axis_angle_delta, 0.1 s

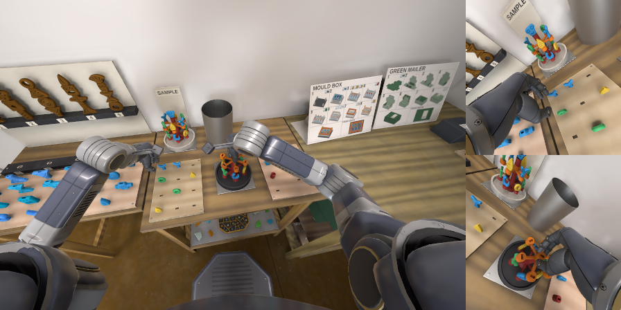R 464 -25 131, 0 0 -100, 99 17 0, 12, tips 15 33 124, 24 60 126, 6 60 126, -10 43 56, -22 42 51. L 457 277 112, 0 0 -100, -99 -13 0, 25, tips 15 -27 124, 24 -67 125, 6 -67 125, -10 -40 66, -22 -40 59. Base. Head -3 52. Camera 109 -3 594, 62 -3 -79, -5 -100 0

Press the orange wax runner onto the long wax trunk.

right position: 0.0 0.1 -0.1; gripper: 0.0; thumb: 0.0 1.5 -0.5; index: -0.2 -0.8 -0.3; middle: 0.0 -0.8 -0.3; ring: 0.0 0.0 0.0; little: 0.1 -0.1 0.1
left position: 0.0 0.0 0.0; thumb: 0.0 0.0 0.0; index: 0.0 0.0 0.0; middle: 0.0 0.0 0.0; ring: 0.0 0.0 0.0; little: 0.1 0.0 -0.1
base: 0.0 0.0 0.0
